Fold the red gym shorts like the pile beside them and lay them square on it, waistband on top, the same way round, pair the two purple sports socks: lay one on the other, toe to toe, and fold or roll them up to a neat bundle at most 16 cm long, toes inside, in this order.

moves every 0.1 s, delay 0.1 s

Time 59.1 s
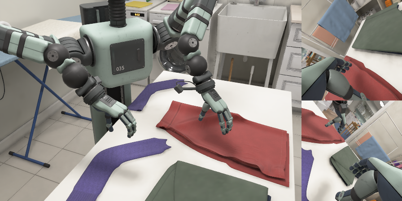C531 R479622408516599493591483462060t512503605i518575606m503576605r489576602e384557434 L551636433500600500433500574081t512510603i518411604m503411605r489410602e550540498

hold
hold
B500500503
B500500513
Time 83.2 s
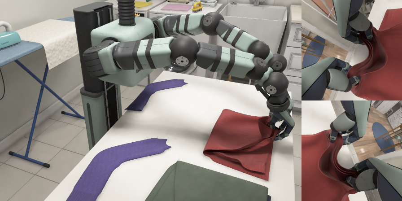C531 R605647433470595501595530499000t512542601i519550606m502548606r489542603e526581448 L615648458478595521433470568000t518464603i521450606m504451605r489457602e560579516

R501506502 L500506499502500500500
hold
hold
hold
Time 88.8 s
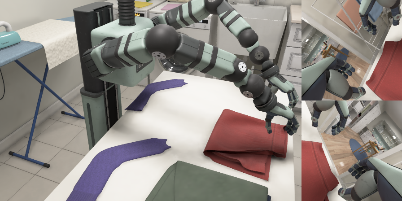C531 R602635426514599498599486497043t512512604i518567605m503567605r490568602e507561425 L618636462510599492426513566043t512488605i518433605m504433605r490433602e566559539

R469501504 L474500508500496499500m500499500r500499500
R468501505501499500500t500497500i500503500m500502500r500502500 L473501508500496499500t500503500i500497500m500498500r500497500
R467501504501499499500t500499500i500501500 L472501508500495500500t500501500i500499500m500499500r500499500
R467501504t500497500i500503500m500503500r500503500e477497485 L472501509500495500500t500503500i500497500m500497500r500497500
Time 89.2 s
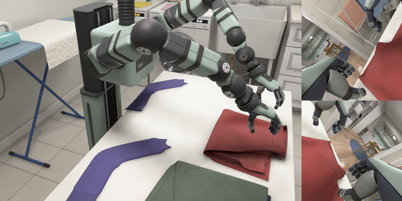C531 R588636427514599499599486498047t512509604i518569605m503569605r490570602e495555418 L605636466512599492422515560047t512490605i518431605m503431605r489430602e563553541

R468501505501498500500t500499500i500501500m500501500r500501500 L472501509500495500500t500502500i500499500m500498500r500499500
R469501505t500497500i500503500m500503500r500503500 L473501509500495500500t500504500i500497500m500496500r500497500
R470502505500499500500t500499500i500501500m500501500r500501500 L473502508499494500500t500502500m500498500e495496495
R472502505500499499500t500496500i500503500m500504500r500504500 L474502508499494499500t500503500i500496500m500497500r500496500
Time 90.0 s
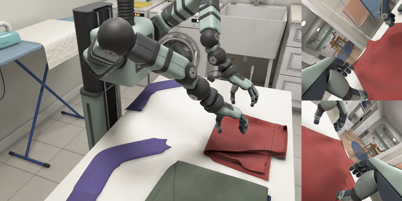C531 R565638431516599501599484501058t513504604i518574605m503575605r490575602e477554410 L585638472514599493414516548059t513496605i518425605m503425605r489425602e557548536

R481508505t500499500i500501500 L483508507500497500500
R483510505 L485511507
R485512504 L485513506500498500500
R487513504 L488513505
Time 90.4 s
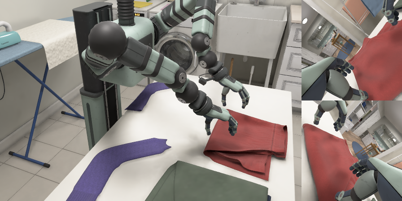C531 R558643432516599501599484502060t513503604i518575605m503575605r490576602e474556407 L578643474514599493412516545059t513496605i518425605m503424605r489424602e555548532

R489513504 L489513504500498500500
R491512504 L491513505
R492511504 L492511504
R495506503 L495506503
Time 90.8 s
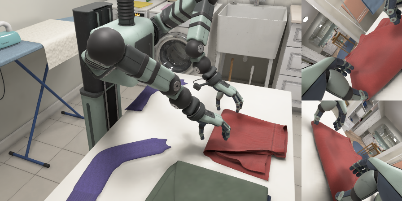C531 R554647433516599501599484502060t513503604i518575605m503575605r490576602e473558406 L575647475514599493411516543059t513496605i518425605m503424605r489424602e554550528

hold
hold
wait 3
R501500501 L501500501
hold
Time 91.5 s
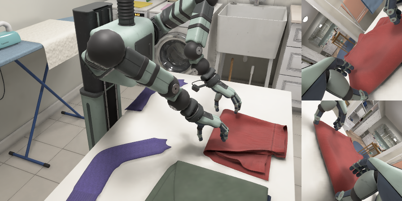C531 R553649433516599501599484502060t513503604i518575605m503575605r490576602e474559405 L574649476514599494411516543059t513496605i518425605m503424605r489424602e554551527

hold
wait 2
R500500502 L499501502
R501502502 L498503502499499500500
R501503502 L497505502
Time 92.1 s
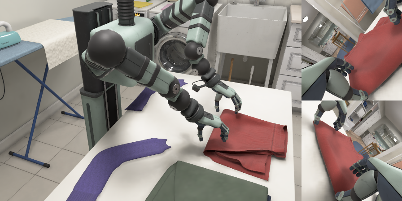C531 R554649433516599501599484502060t513503604i518575605m503575605r490576602e474559405 L574649476514599493411516543059t513496605i518425605m503424605r489424602e554552527

R501504501499499500500 L497505502
R501503501 L497505502
R500504501 L497505502
R500505502 L498505502
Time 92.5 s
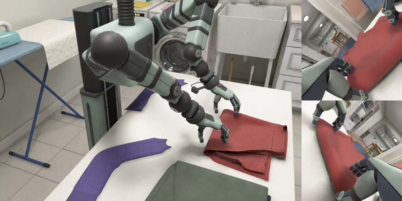C531 R554651433516599500599484503060t513503604i518575605m503575605r490576602e476560405 L573651476514599493411516542059t513496605i518425605m503424605r489424602e554553524

R499505501 L499505502
R500505501 L500505501
R500505501 L500505501
R500505502 L500506501
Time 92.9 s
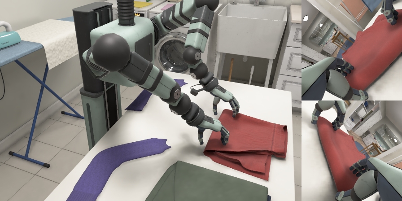C531 R554653433515599500599485503060t513503604i518575605m503575605r490576602e477562405 L573654476514599493411516542059t513496605i518425605m503424605r489424602e554555523

R499505501 L499506501
R499504501 L499505501
R499504501 L500504501
R500503501 L500503501
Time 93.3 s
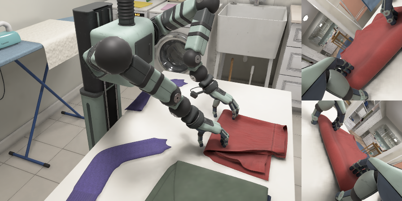C531 R554656434516599500599484503060t513503604i518575605m503575605r490576602e478563404 L573656476514599493411516542059t513496605i518425605m503424605r489424602e555557522

R500503501 L499503501
R500502501 L499503502
R499503501 L499503502
R499503501 L499503501
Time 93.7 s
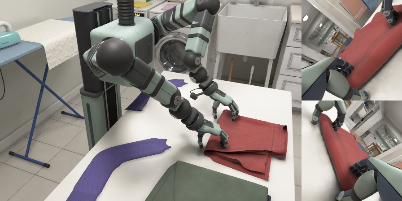C531 R554657434515599500599485503060t513503604i518575605m503575605r490576602e478564404 L573658476514599493411516542059t513496605i518425605m503424605r489424602e555558522

R499503501 L500503501
R500503501 L500503501
R500499501m500501500 L500499501
Lt500501499
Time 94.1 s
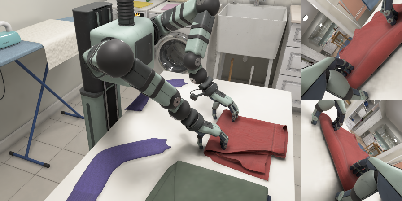C531 R554658434516599500599484503060t513503604i518575605m503575605r490576602e479565404 L573658476514599493411516542059t513496605i518425605m503424605r489424602e555558521

L500500501
hold
hold
hold
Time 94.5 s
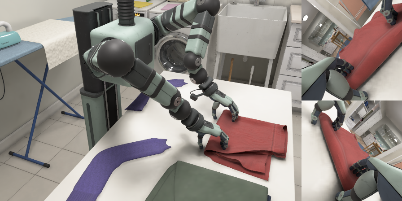C531 R554658434516599500599484503060t513503604i518575605m503576605r490576602e479565404 L573658476514599493411516542060t513497604i518425605m503424605r489424602e555558521

hold
Rm501500500
R500501501 L500501501
R500502501 L500502501
R500503501 L500503501t500499501
hold
Rm500500501
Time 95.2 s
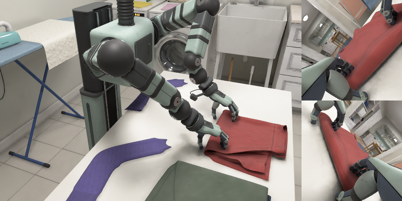C531 R554658434516599500599484503060t513503604i518575605m504576605r490576602e479565404 L573658476514599493411516542060t513497604i518425605m503424605r489424602e555559521

Rm499500501
hold
L500504501500500499500
hold
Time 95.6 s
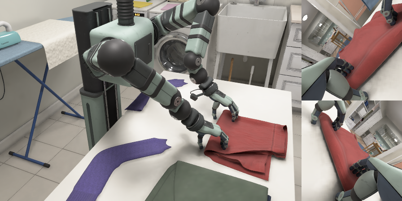C531 R554658434515599500599485503060t513503604i518575605m503576606r490576602e479565404 L573658476514599493411516542060t513497605i518425605m503424605r489424602e555559521

hold
Rt500501501
Rt500503500i500498500m500498499r500498500 L501503501t500498500i500502500m500502500r500502500
R500503501t500507500i500497500m500499499r500495500 Lt500496500i500503500m500501500r500504500
R501502501t501515499i500493500m500497499r500495500 L502502500t501486500i500508500m500504500r500506500
R502502501500501499500t502527497i499487499m500493499r500496500 L503502500t501474497i499514499m500507499r500505500
R503501501500501498500t502526496i499485499m500491499r500496500 L503502500499500498500t502473497i499514499m500508499r500505500
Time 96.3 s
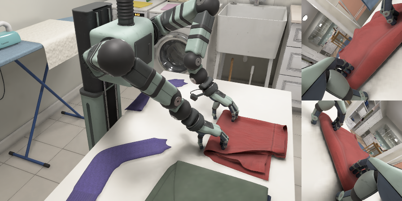C531 R555658434515599500599485502049t513511604i518571605m503574605r490571602e480565404 L573659476514599493411516543051t513492605i518430605m503427605r490428602e555559521

Rt501524494i499483498m500488499r500493500 L502501501t500504500i500499500m500503500
R500501501500500499500t500510498i500488499m500490500r500491500 L500500501t499512502i501497501m500504501r500503500
R501502502500499498500t499501500i500493499r500490500 L501501501500500498500t499515502i501496501
Rt499496502 L502502500499500498500t499504500i500501500m500502500r500502500
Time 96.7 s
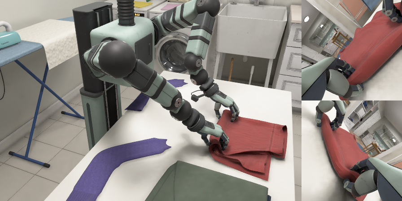C531 R556658434518598500598482502015t514533601i517559605m503562604r490563603e480566404 L575659476516598492411518542039t513484605i518434605m503432605r490432602e555559520

R500501501500500499500t499493502i500499500m500499500r500497500 L502503500499500498500t499500500i500501500r500503500
R501502501500500498500t499490503i501502501m500500501r500501500 Lt500490498i500506499m500502499r500506500
R502502501500500498500t499489502i501504501m500501501r500503499 L502502501499500498500t501477495i500511498m500505499
R502502500500500498500t499493502i501502501m500498501r500500499 L502502500499500497500t503467489i499517496m500509498
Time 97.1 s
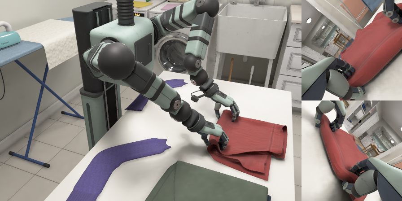C531 R557658434520598500598480502021t513525603i517558605m503561605r490560603e479567403 L575659475518598491412520542039t513486604i518435605m503434605r490435602e555559520

R502502501500500498500t499495501r500499500 L502501500499500497500t503471489i499517496m500510498r500504500
R501502501500500497500t499500500i500498500r500497500 L501501500499500497500i499514496m500510498r500505500
R502502501500500497500t499502500r500496500 L502502501498500497500t501487495i500514496r500506500
R502503501500500497500t501515497i499491498m500496499r500494500 L502502501498500497500t501487494i500515495m500508498r500506500
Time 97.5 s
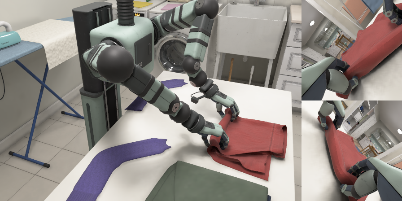C531 R557658434525597501597475502027t513519604i518559605m503559605r490559602e479569402 L576659475523597489413525542005t515461599i517445604m503443603r490442602e553561517

R502502501500500496500t502527491i499485496m500493498 L502502501499500497500t501487494i500516496r500505500
R502501501500500496500t503532487i499482494m500490497r500496500 L502503501499500497500t501486493i500516495m500507498r500504500
R502501501500500496500i500485494m500491497r500496500 L502502501499500497500t501485493i500517495m500507498r500504500
R502502501500500496500i500484494r500496500 L501502501499500497500t501484492i500517494m501508498
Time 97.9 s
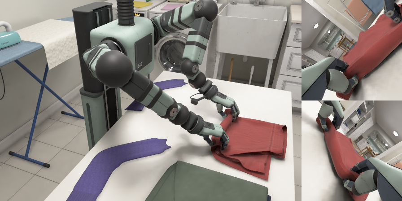C531 R559658434529596501596471502006t515535601i517553604m503553604r490554602e478572401 L577659474528595487414530542003t516460599i518445605m503446604r490446603e552562515

R502502501500500496500t502521489i500483494m501492497r500496500 L502502501498500497500i499518494r500504499
R501502500500500497500r500496500 L502502501498500497500t501483491i499519493m500508497
R502501500500500497500t501522489i499483494m501492498 L502502501499499497500m500508497
R502501501500500496500i498482493r500496500 L502502501499499497500m500508497r500503500
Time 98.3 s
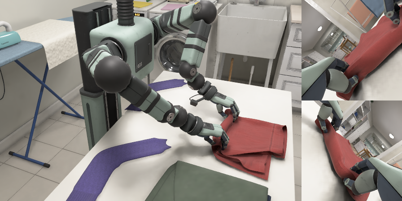C531 R559658434535594501594465502005t516535602i519552605m504551604r490551603e477575400 L578659474532594485416535541002t516460600i518445605m503447604r489448603e551564513

R502502501500500496500t501523488m500492497 L502502500498500497500
R502502501500500497500i498481493m500492497r500496499 L502502500498500497500
Rt501524487i500481492 Li498519493m500508497r500503499
Rm500492497
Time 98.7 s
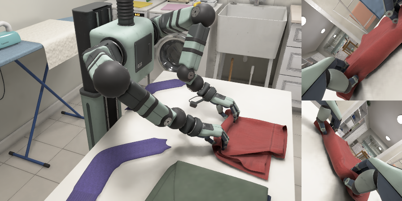C531 R560658434539592501592461502003t515535602i516552605m504550604r489549603e476577399 L578659474535592483417539540002t516460600i519446605m503447604r489449603e550566511

Ri502480492
Lt501482490i499520492m501509496
Rt500525487m500491496r500497499
Rt499526486r500496499
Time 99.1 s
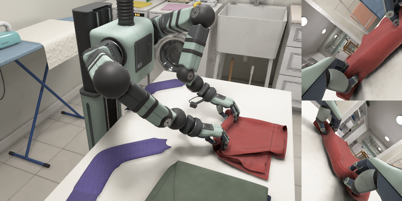C531 R560658434539592501592461502004t518534602i525550605m504550605r489549603e476577399 L579659473536592483418540540002t516460600i518446605m503447604r489449603e549566511

Ri491483493
hold
Ri494481492
R500502500i501479491 Lm500508497
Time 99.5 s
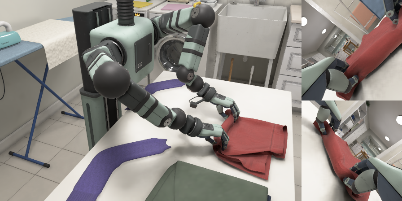C531 R560658434539592501592461502003t516535602i514552605m503549604r489547603e477577399 L579659473536592482418540540002t516460600i518446605m504447604r489449603e549566511

hold
hold
hold
Lr500503499
R501499500 L502499501
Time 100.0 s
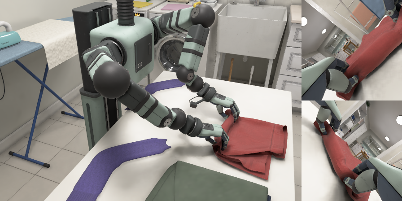C531 R560658434539592501592461502002t516536602i513552605m503549604r489547603e476577399 L579659473536592482418540540002t516461600i518446605m504447605r489449603e549566511

R503494499499501500500 L503493501e506497507
R505488499499501499500 L505488500500500499500m500509496e510496511
R506485499499500498500 L506485499t501481490e510495512
R506483499 L506483499499499499500e505491510
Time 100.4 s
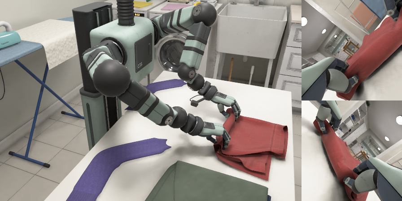C531 R562655433540592500592460502002t516536602i513552605m503549604r489546602e476575400 L580656473537591483418540540001t516461600i518446605m503448605r489450603e552564514

R506482499499500499500 L505481499499499498500e502489509
R506481499499500498500 L506481499499500498500i499520492e501488509
R507481499 L507481499499500498500
R507480499499501499500 L508480499
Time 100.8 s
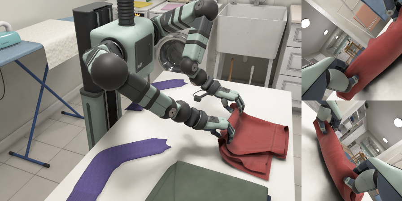C531 R565648432542591500591458503001t516536602i513552605m503549604r489545602e475570401 L583648472539590482419543539001t516460600i518446605m503448605r489450603e553559518

R508479499499501498500 L508479498499501498500r501503500
R508478500499501498500 L508478498
R509478500499501498500 L509478499499502498500
R509478499499502498500 L510477499499502498500
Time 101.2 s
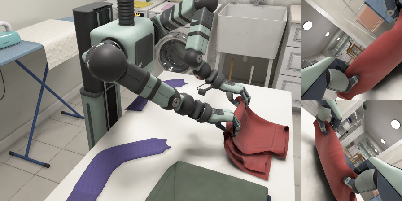C531 R568639431544590498590456502001t516536602i513552605m503549604r489545602e474565403 L587640470540589481420545540001t517461600i519446605m503448605r489451603e553553524

R510477499499502498500 L511477499499502498500e498485515
R510476500498502498500 L512477499498502498500t500480489e498485516
R510477501498502499500 L513476500498502498500
R510477501499503499500 L514476501499502498500
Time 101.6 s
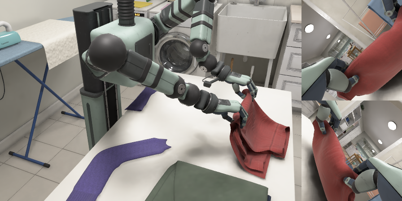C531 R573630431547588495588453501001t516536602i513552605m503549604r489545602e475559406 L592631469542588478423548541001t517460600i519446605m503448605r489451603e552547531

R511477501499503498500 L514476501499502498500
R510476501499502498500 L513476501499502498500
R509477502499502498500 L513476500499502498500
R509476503498503498500e504490508 L513476501499502498500
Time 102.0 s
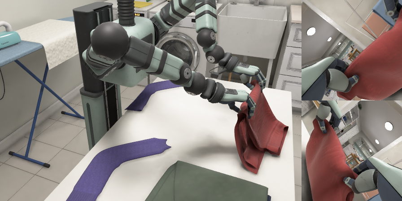C531 R577620431549587493587451498001t516536602i513552605m503549604r489545602e476553409 L598621469544586475425550543001t517460600i519446605m503448605r490451603e553542538

R508477504498504498500e505490508 L513477502498503498500
R508477505498504498500e506488511 L513477503498504498500
R508478506498504498500 L514478503498505498500
R508478506498505498500 L513478503498505498500
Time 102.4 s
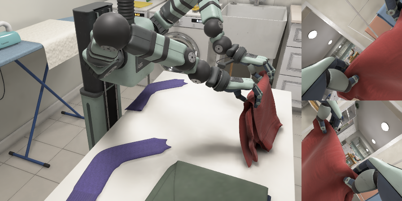C531 R581612431550586489586449495001t516536602i513552605m503549604r489545602e477550412 L603613469545585472428553545001t517460600i519446605m503448605r490451603e553540545

R508478507498505497500 L513478504498505497500
R507479507498505498500 L512479505499505497500
R507480507498505498500 L512479505499505498500
R507481508498505498500 L512481505498504498500i498521492
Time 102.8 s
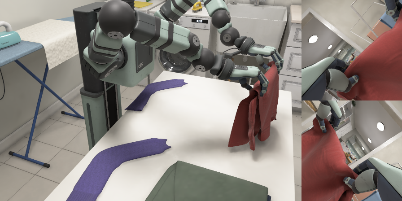C531 R585602434552584483584446490001t516536602i513552605m503549604r489545602e480543420 L609603470546583467434557550001t517460600i519446605m503448605r490451603e554538556

R507482508498505498500 L512481505498504498500
R506482509498504498500 L511483505498504498500
R505483508499504498500 L511483505498504498500m501509496
R505484508499504498500 L510484505499504499500
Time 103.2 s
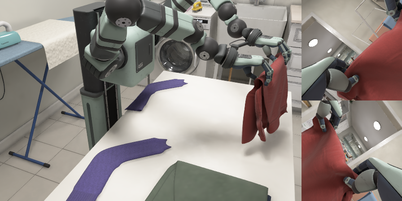C531 R588595437554582478581443487001t516536602i513552605m503549604r489545602e483538427 L615596471546580462438559552001t517461601i520446606m503448605r490451603e555539562

R504485508499504499500 L509484504499504499500
R504486508499503499500 L508486504499503498500m500509496
R503487507498503498500 L508487505499503498500
R502490505 L505490504
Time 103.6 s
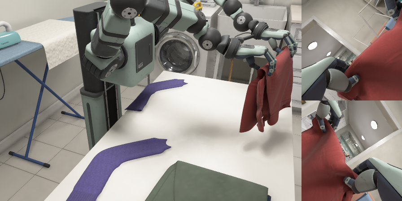C531 R590589441554580475579442483001t516536602i513552605m503549604r489545602e486535433 L619590473545579459442561554001t518461601i520446606m504448605r490451603e556539566

L502494502499501499500
R499498501500501500500
hold
hold
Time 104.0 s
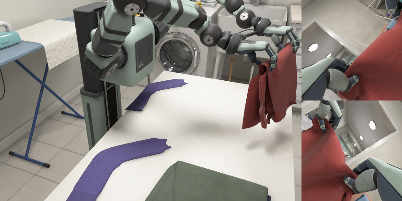C531 R591587442554580473579441482001t516536602i513552605m503549604r489545602e486535435 L621588473545578457444562554001t518461601i520446606m504448605r490451603e556539567

hold
hold
hold
R497499499 L498499500
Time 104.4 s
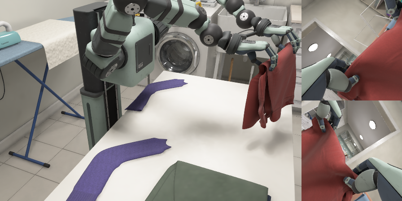C531 R591587442554580473579441482001t516536602i513552605m503549604r489545602e486535435 L621588473545578457444562554001t518461601i520446606m504448605r490451603e556539567

L497498500
hold
L498498500500500500500
hold
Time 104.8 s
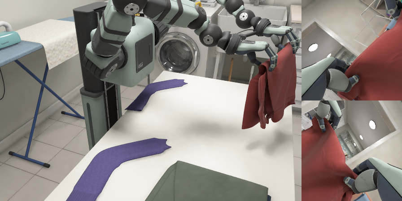C531 R591587441554580473579441482001t516536602i513552605m503549604r489545602e486535434 L620588473545578457444562554001t518461601i520446606m504448605r490451603e555539567

hold
hold
hold
hold
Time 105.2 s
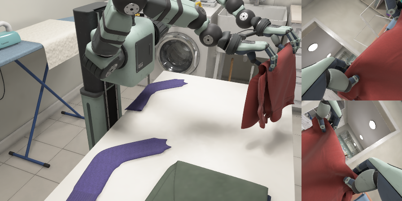C531 R591587441554580473579441482001t516536602i513552605m503549604r489545602e486535434 L620588473545578457444562554001t518461601i520446606m504448605r490451603e555539567

hold
hold
hold
hold
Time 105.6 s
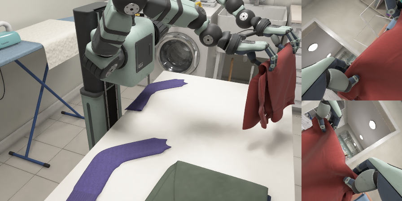C531 R591587441554580473579441482001t516536602i513552605m503549604r489545602e486535434 L620588473545578458444562554001t518461601i520446606m504448605r490451603e555539567

hold
hold
hold
hold
